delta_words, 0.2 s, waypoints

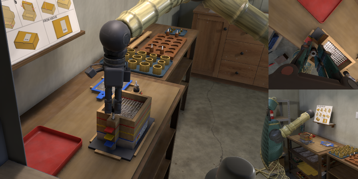R -38 480 767, 0 100 1, -5 -1 100, 21. Base. Camera 675, 3 48 88, 100 -6 0

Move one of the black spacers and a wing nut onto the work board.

R left 19 away 27 ccw 12 close 21 B500500500
